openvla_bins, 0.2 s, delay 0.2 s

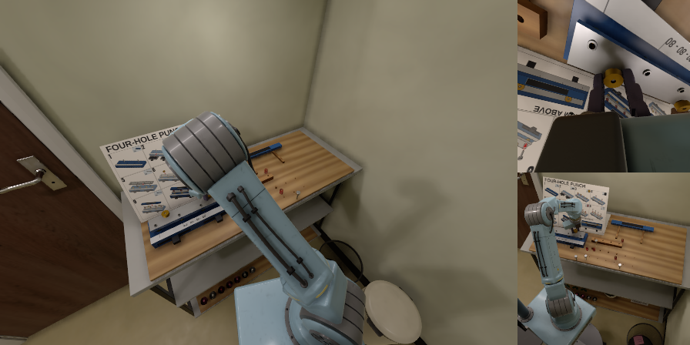R -190 75 716, 1 71 71, -32 67 -67, 25. Head -12 45. Camera 642, 0 -71 -71

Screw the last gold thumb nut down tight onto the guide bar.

126 127 129 128 98 98 141 128 128
